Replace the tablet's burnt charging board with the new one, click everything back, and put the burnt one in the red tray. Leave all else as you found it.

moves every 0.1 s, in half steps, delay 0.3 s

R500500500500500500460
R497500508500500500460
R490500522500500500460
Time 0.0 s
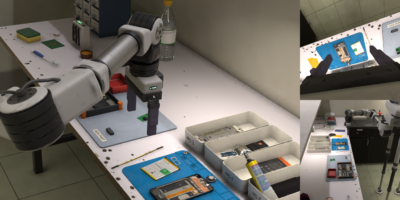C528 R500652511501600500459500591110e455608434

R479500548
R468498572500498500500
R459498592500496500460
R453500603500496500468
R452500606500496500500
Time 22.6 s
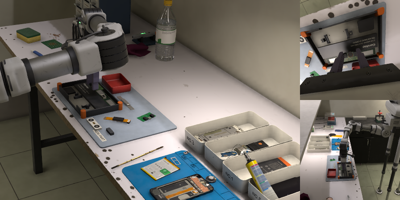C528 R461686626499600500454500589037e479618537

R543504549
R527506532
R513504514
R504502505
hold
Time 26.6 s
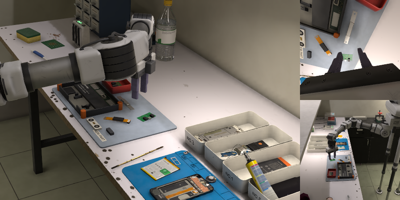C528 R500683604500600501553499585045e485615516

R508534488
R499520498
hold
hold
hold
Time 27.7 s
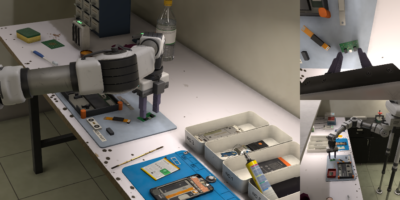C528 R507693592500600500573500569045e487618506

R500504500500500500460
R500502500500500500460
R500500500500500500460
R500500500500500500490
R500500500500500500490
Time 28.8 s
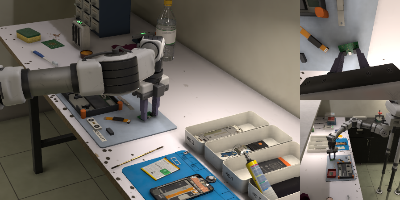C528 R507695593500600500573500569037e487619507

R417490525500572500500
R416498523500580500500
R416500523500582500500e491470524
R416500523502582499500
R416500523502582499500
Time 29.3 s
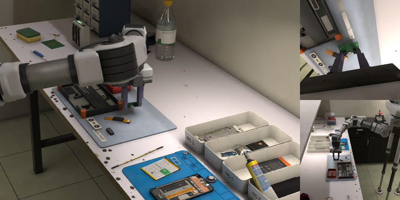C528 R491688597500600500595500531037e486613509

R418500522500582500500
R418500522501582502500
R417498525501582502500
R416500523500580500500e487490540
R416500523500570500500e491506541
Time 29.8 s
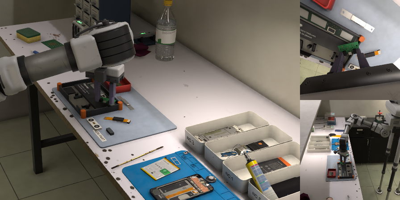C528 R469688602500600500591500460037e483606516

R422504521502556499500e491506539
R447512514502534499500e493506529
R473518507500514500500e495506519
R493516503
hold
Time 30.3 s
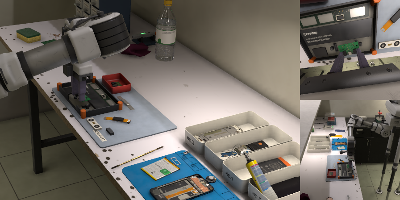C528 R448689608500600501552501415037e480604527

R500500500
hold
R500500500500502500500
R500508500
R499514498
R499514498
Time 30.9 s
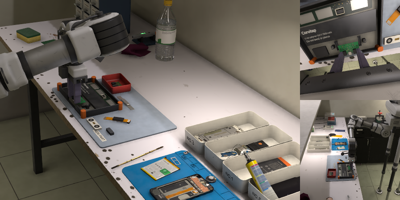C528 R446691608499600501550501413037e479605529

R500512500
R500508500
R500506500
R500504500
hold
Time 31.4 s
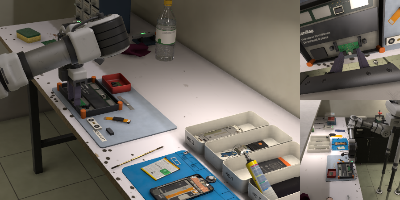C528 R446694608499600501549501413037e479606530

R500506500
hold
hold
R500502500
R500500500498500501510
R500500500498500501508
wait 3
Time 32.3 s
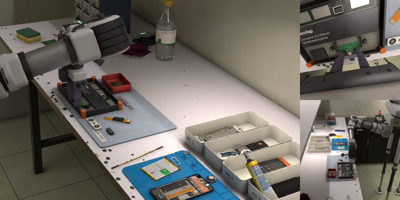C528 R446694608499600501549501413037e479607530

hold
R500498500
R500486500
R501470497500498500500
R508450488500488500500
R516442476500472500485
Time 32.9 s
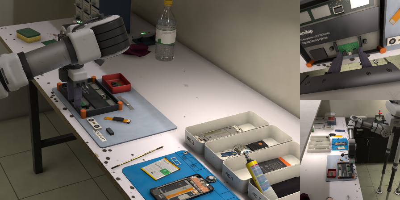C528 R446694608499600500549501413045e479607530

R524458464500448500500
R530484452500428500500
R533498449500416500500
R533500449498414501500
R533500451498414501500
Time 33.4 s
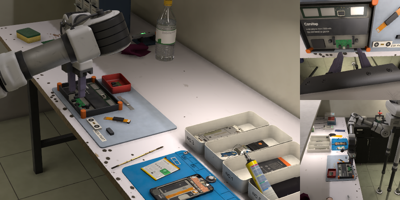C528 R450683603499600500571501429035e480601523

R533502449500414500500
R533502449500414500500
R531504450500416500500
R530518452500422500500
R528536458500434500500
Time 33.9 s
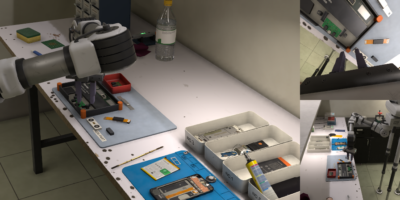C528 R459683589500600500600500498030e484605507

R519542472498460501500
R508536488
R501520497
hold
R500500500
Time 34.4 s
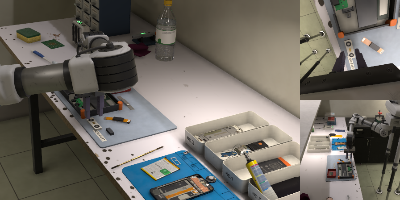C528 R465690579500600500587500550030e486611495

hold
R500502500
R500510500
R502518499502500499500
R502520499
R500514500
R498508501
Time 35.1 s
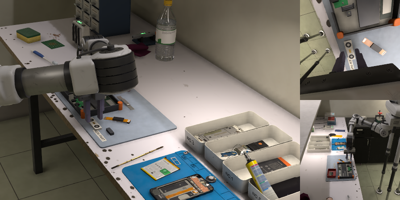C528 R465693579500600500587500550030e486612495

hold
hold
R500500500500500500470
hold
hold
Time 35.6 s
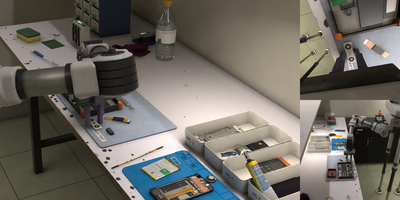C528 R465696579500600501587500550030e486614495

hold
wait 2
R502498499
R500488500
R499474503
R493456514
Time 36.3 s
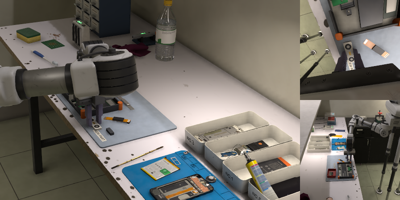C528 R465696579500600500587500550021e486614495

R487448532
R478464560
R466486584
R460500595
R462502595
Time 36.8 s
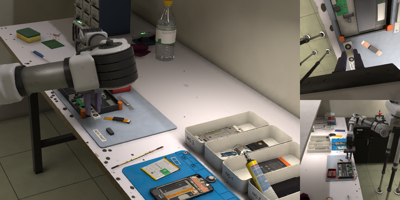C528 R464688582500600501587500550021e486610497

R465508585501502502500
R471516574
R479522548
R491524524
R498516505
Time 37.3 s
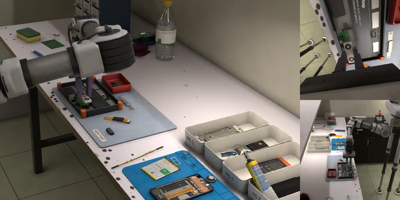C528 R454687607499600500587501549021e483612521

hold
R500500500
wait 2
R500506500
R501510502499500498500
R501510502
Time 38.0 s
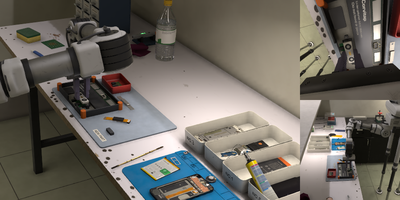C528 R452691611499600500587501549021e482615528

R500508500
R500508500
R500510500
R500514500
R500518500
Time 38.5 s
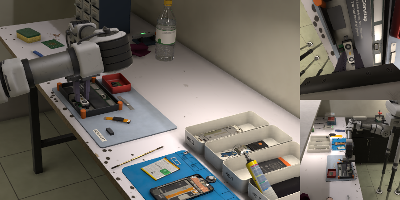C528 R452693612500600500587500549021e482616529

hold
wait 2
R500508500
R500502500
R500498500
hold
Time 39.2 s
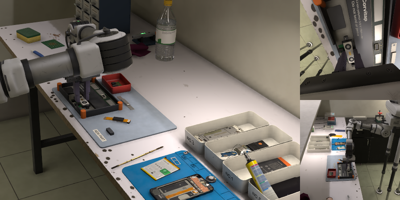C528 R452693612500600501587500549021e482616529

R500498500
R500500500
hold
hold
hold
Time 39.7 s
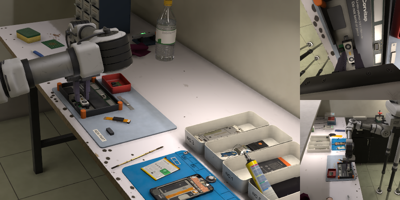C528 R452693612500600500587500549021e482616529

R500496500
R500494500
R500490500
R500490500
R500492500
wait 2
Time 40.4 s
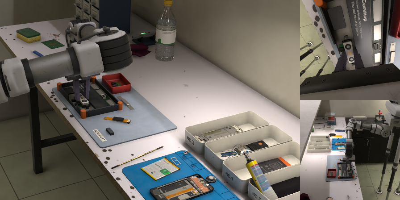C528 R452692612500600500587500549021e482615529

hold
R500506500
R500512500
R500512500
R500508500
R500506500
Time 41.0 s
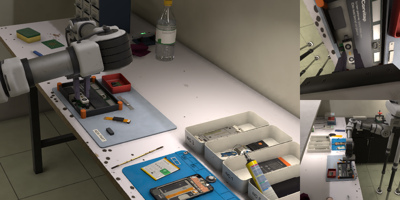C528 R452691612500600500587500549021e482615529

hold
hold
hold
R500500500500500500510
hold
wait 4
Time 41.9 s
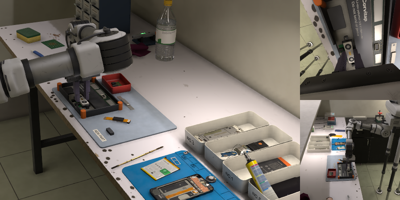C528 R452693612500600500587500549021e482616529

hold
R500494500
R500490500
R502490499
hold
R500498500
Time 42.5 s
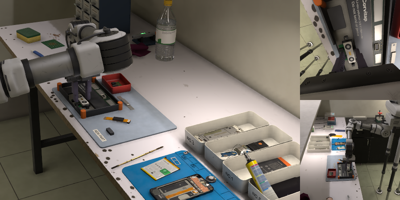C528 R452693612500600500587500549031e482615529

R498500501500500500481
hold
R500500500
hold
hold
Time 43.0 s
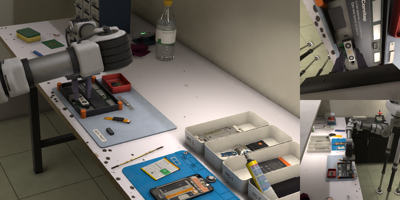C528 R452691612500600500587500549029e482615529

R500504500
R500508500
R500512500
R500514500
R500522500
R499528498500500500500
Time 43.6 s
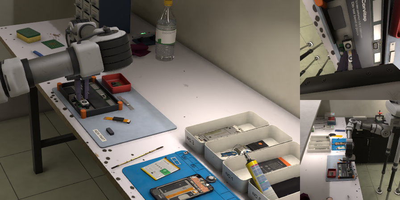C528 R452692612500600500587500549012e482615529

R500528500
hold
hold
hold
hold
R500516500
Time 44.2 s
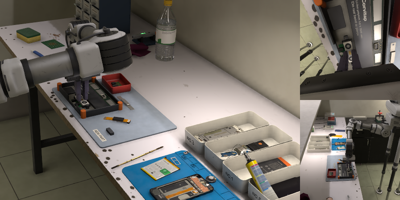C528 R452692612500600501587500549012e482616529

R500506500
R500500500
R500496500500500500518
R500494500
R500496500
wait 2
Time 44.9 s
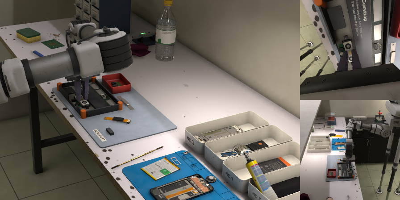C528 R452692612500600500587500549012e482615529

hold
hold
R500506500
R500510500
R500508500
R500504500
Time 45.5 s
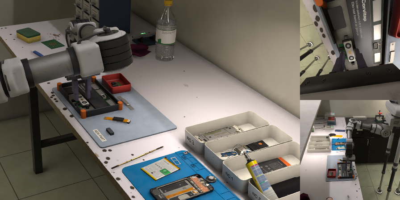C528 R452692612500600501587500549030e482615529

hold
R500502500500500500470
hold
hold
hold
hold
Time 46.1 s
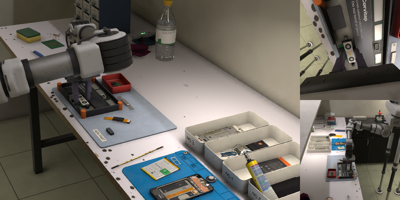C528 R452693612500600501587500549030e482616529

hold
R500500500
R500498500
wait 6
R500498500500500500510
R500498500500500500508
hold
hold
R502494499
R503484497500498500500
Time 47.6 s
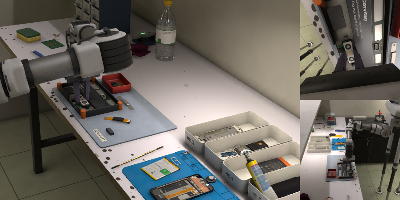C528 R452693612500600500587500549021e482616529

R518480486500490500500
R540488467497474499500
R564496451497458499496
R576500443497444497500
R582500439497436497500
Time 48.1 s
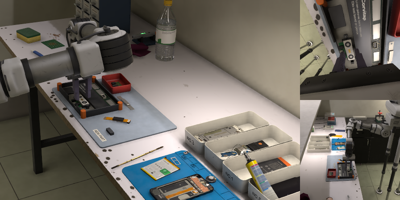C528 R453691611500600501587500550029e482614527

R582500439496434495500
R579500440496438495500
R572502445496448495500
R556506458497464497500
R535512474499482498500
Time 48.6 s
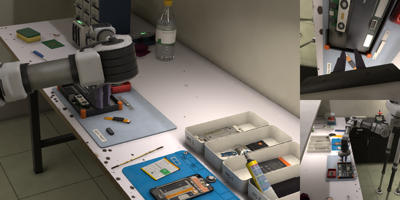C528 R473690596503600499552499586025e486614510

R517512488500494500500
hold
hold
hold
R500514500
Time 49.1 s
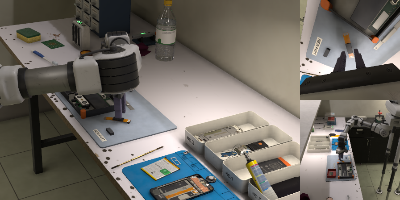C528 R485692587506600499526500597025e487615500

R502526499
R502526499
R500514500500500500475
hold
hold
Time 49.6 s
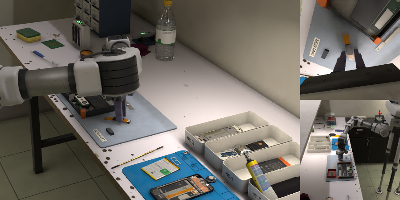C528 R485695587506600498526500597025e487616501

hold
R500500500
hold
R500498500
R500488500
R497476503
R488464518501494502500
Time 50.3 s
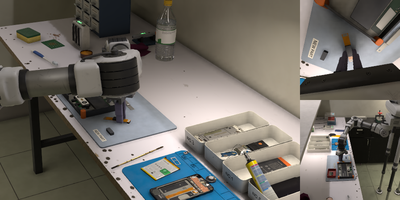C528 R485696587506600498526500597015e487617501

R475460537501484502500
R459472561500462504500
R446490578500440504500
R440500584501428506500
R440502584501428506500
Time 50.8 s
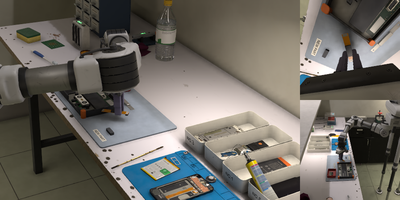C528 R484691589506600499523500597015e486614503

R444500578501436506500
R450502567500448504500
R465510545501468502500
R481514526
R494510511500498500500
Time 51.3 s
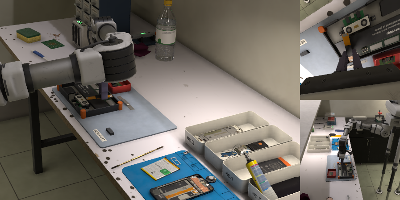C528 R468688611501600501464500593015e484618523

R499504503
hold
hold
R501506502502500499500
R501512502
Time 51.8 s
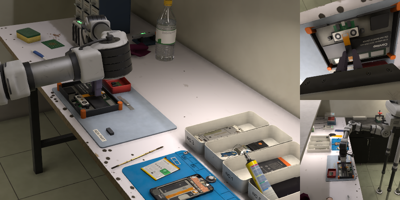C528 R463690618500600501451499587015e482620531

R501512502502500499500
R500508500
R500508500
R500508500
R500510500
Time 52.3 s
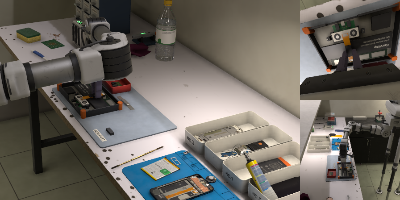C528 R464692618500600502451499587015e482621531

R500510500
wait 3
R500506500
R500500500
R500498500
hold
hold
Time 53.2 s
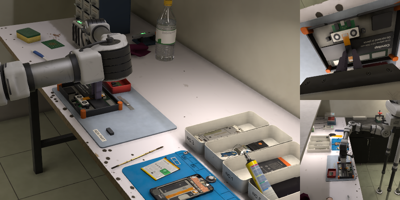C528 R464693618500600502451499587015e482622531

R500496500
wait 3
R500496500500500500510
R500496500500500500508
hold
hold
R502494499
R502480499
R525472498
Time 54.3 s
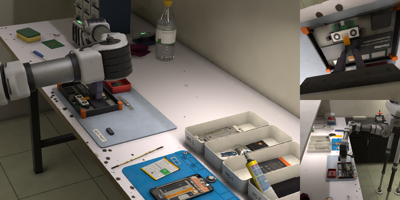C528 R464692618501600502451499587023e482621531

R563480495498498501500
R594494490498498501529
R602504489496500502500
R584514492
R552524495
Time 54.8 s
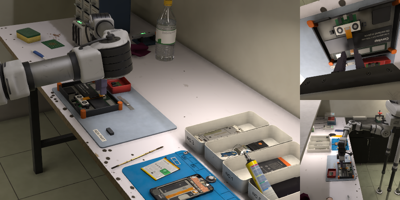C528 R470688618500600501451499587023e483620529

R523522499
R509510501
hold
hold
hold
